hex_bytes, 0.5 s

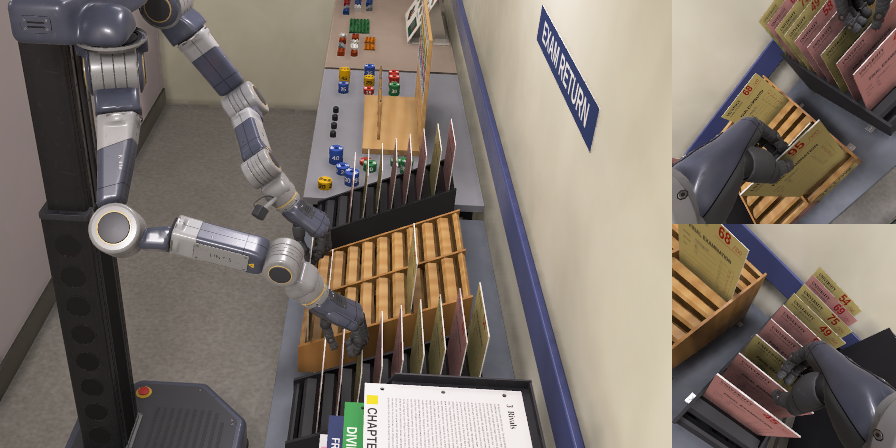R 42 1052 1244, 0 100 1, 100 0 6, 15, tips 15 32 125, 21 61 125, 4 62 126, -13 62 122, -28 64 109. L -27 1040 1525, 1 100 9, -97 -1 23, 0, tips 15 -42 125, 21 -55 126, 4 -54 125, -13 -50 121, -28 -52 109. Base. Camera 2014, 2 53 85, 100 -3 0

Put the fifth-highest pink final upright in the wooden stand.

80D77E93A800800800E288008327F38007F28008007E67F38017E68007F97ED7F886A7A58E67FF824800FF7800800800800800800800800800800800800800800800800800800
